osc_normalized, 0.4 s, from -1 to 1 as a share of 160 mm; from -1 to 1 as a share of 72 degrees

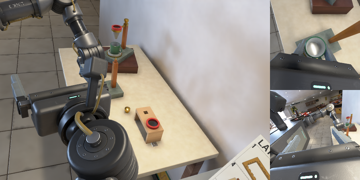R 339 -155 1314, -19 98 -7, 98 19 -5, 110. L 563 391 893, 32 55 -77, 86 -50 0, 57. Base. Camera 323 -519 1567, 36 71 -61, 92 -36 13

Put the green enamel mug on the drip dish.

[0.000, 0.000, 0.000, 0.000, 0.000, 0.000, -1.00, 0.001, 0.002, -0.028, 0.000, 0.000, 0.000, 0.18, 0.000, 0.000, 0.000]
